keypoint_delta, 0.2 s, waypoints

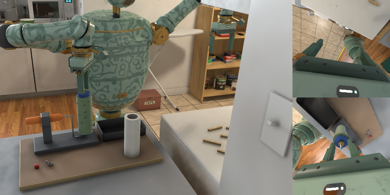R -211 398 971, -1 100 -1, -14 -1 -99, 40. L 363 329 1352, 0 100 0, -86 0 -51, 110. Base. Camera 635, 1 40 92, 100 -4 0

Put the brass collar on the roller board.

R500505501501500499501500499 L500500500 B500500500
